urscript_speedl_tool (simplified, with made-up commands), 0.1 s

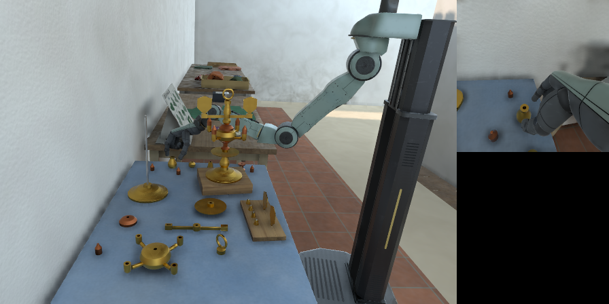R -216 545 1394, -23 88 -41, -90 -3 43, 31, tips 20 22 149, 19 92 150, 8 53 90, -13 49 80. Base. Camera 602, 2 35 94, 100 -5 0

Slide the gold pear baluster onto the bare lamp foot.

speedl(in_tool([-0.006, -0.007, 0.096, 0.00, 0.00, 0.00]), a=5)
rq_move(198)
set_thumb([0.001, 0.014, 0.000])
set_index([0.001, -0.013, 0.000])
set_middle([0.000, 0.000, 0.000])
set_ring([0.000, 0.000, 0.000])
set_base([0.000, 0.000, 0.00])
